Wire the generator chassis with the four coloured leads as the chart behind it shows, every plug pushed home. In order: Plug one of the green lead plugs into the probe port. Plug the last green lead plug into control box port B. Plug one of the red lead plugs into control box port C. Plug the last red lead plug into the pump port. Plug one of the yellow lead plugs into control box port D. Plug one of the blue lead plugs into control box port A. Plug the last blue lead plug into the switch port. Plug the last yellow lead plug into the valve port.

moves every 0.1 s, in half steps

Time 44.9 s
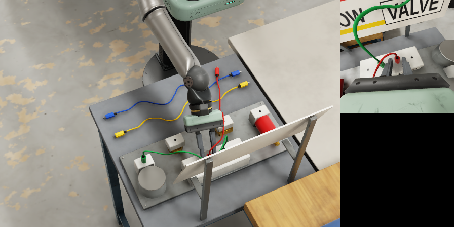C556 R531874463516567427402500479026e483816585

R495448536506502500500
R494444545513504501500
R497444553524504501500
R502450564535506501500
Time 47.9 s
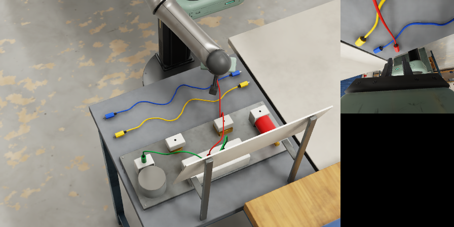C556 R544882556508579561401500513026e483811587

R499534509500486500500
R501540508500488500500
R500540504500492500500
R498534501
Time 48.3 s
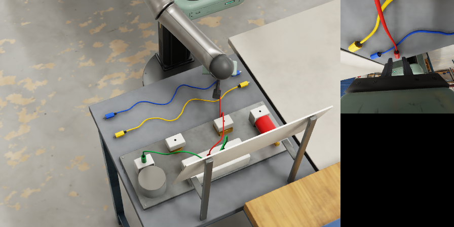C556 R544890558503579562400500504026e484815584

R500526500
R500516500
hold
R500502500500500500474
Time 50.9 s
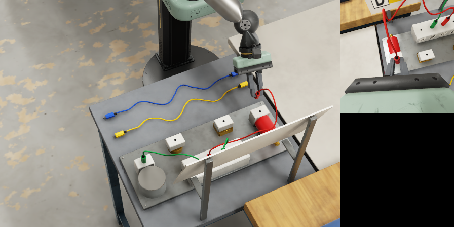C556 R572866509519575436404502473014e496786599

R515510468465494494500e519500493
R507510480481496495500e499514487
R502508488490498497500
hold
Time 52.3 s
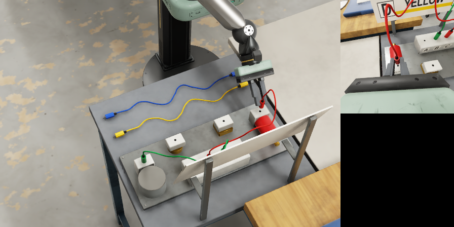C556 R575870505524562425405500470014e497789596

R501510502
R500510500
R500510500
R500510500
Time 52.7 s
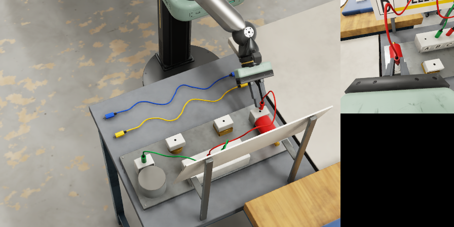C556 R575872505524562425405500470014e497790595

R500510500502500499500
R500512500
R500512500
R498512501
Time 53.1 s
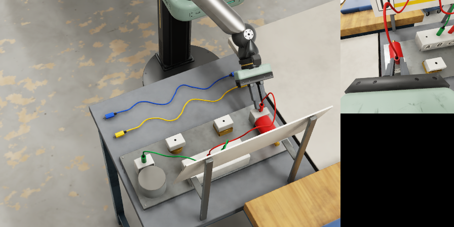C556 R575874505524562425405500470014e497792593

R500512500
R500514500
R500516500
R500518500
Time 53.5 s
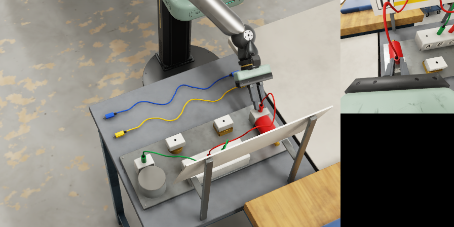C556 R575875505524561425405500470014e496793592

R500522500503500501500
R500522500
R500524500
R501502497502500499500
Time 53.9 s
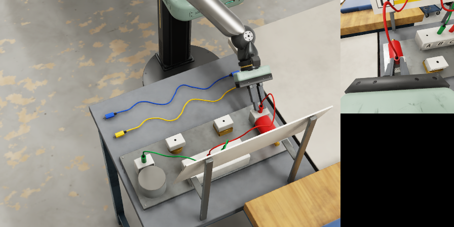C556 R575876505524560424405500470014e496794592

hold
R499502498503500501500
hold
hold
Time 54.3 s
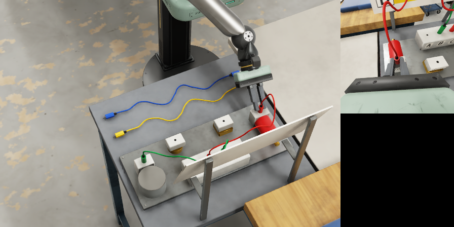C556 R575876505524562425405500470014e496793592

hold
R500500500
R500496500
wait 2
R500500500
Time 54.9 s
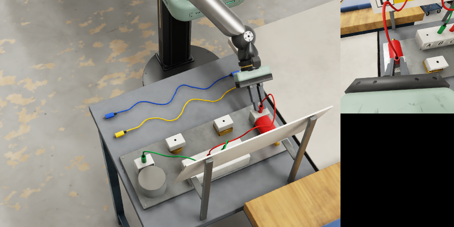C556 R575876505524562425405500470014e497793592

hold
hold
hold
R500500500500500500514
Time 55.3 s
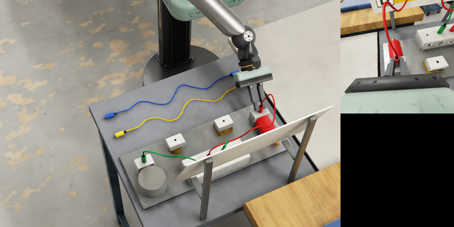C556 R575876505524562425405500470014e497793592

R500500500500500500512
hold
hold
R499496503
R496484510
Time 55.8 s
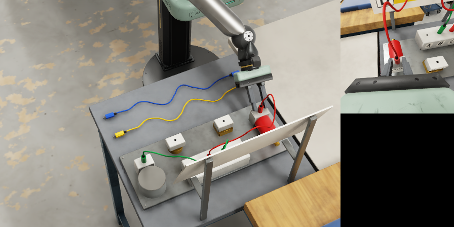C556 R575876505524562425405500470026e497793593

R494472517
R491464521501498502500
R485460523504496505500
R478458521506492510500
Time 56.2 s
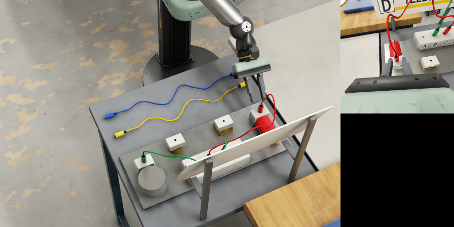C556 R572869510524563426405499469026e497785600

R472460517507488517500
R464462512509484522500e523452553
R457464506511480528500e498474539
R451470502514476531500e463502515
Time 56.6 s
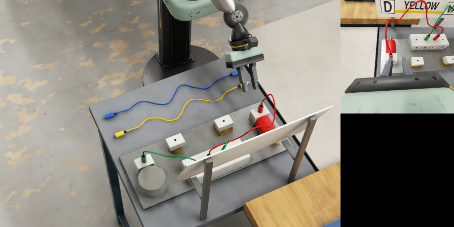C556 R565860512521571433411486457026e500775612

R442474499517474532500e442520501
R428478496517472536500e440530496
R418482494517472538500
R405486488517472538500
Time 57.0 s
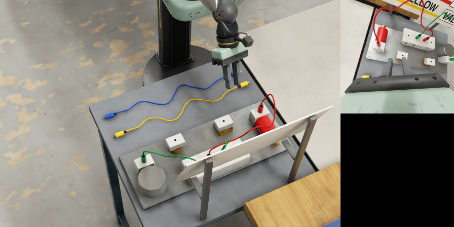C556 R549855512512584446427471438026e488780611

R395492484517470538500
R386498478517470538500
R379504477517472538500
R375510477517472538500
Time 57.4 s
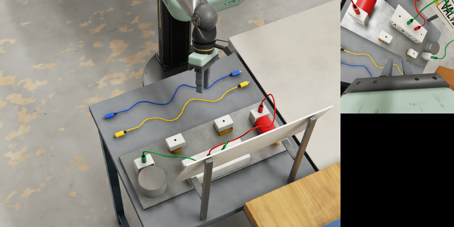C556 R524854507497591459453463420026e481786609

R374516475515472539500
R375522472515472537500
R377524471517472538500
R381530472517472538500
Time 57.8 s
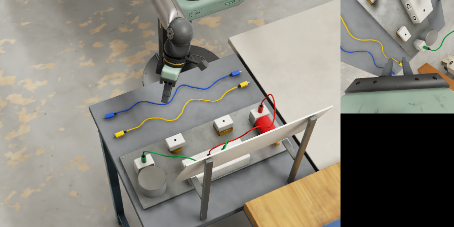C556 R496858502479592468483465408026e477793604

R389536475515470539500e488534475
R401538477515470539500e490534476
R411540477515472539500
R425542480515472539500
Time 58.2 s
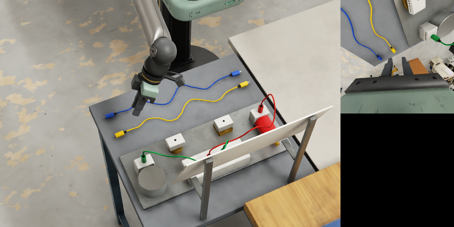C556 R473867496459587473513477404026e476800599

R438544486515472539500
R456544487514472535500
R470542490513474532500
R483536494510482524500
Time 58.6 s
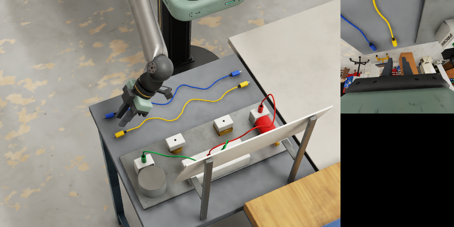C556 R462876494442577473537495407026e477805594

R491530495504488516500
R499522498501494508500
R500516500501498504500
R500508500
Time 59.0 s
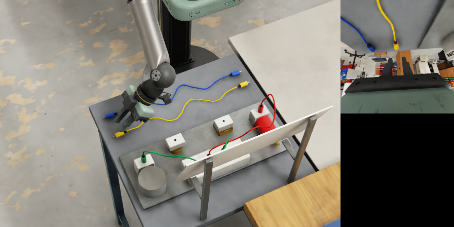C556 R461881493438573471542500409026e478807593

hold
hold
hold
hold
R500518500
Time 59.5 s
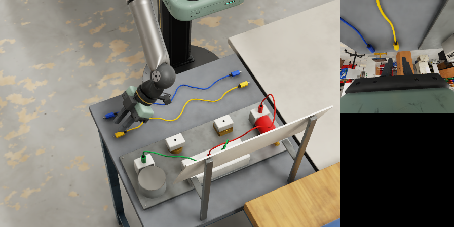C556 R461882493438573471542500409026e478807592

R500536500500498500500
R500544500
R501538502e491522493
R500532500
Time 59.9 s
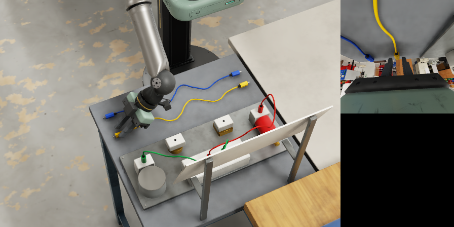C556 R461891493438573471543500410026e477811591

R498526501
R500514500
hold
hold
R500500500500500500475
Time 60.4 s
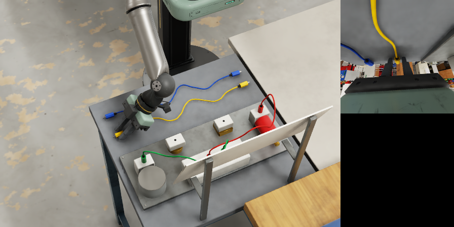C556 R461894493438573471543500410026e476813590

hold
hold
hold
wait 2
R500492500
